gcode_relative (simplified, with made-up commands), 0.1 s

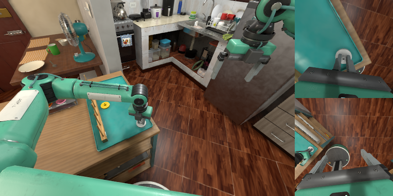R 521 -249 324, 0 0 -100, 0 -100 0, 110. L 474 88 25, 0 0 -100, -13 -99 0, 16. Base. Camera 134 9 578, 68 9 -72, 13 -99 0

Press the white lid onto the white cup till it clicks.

T2 G91 G1 X0.0 Y0.0 Z0.0 A0.0 B0.0 C0.0 S0.0
